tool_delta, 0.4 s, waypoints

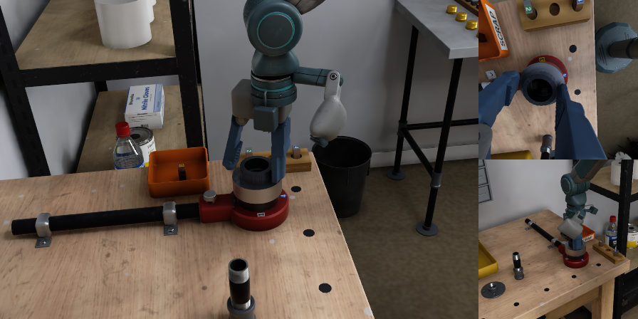R 31 501 713, 0 100 0, 93 0 -36, 65. Camera 594, -3 55 83, 100 5 0

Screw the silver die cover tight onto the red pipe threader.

R525487500499500389500
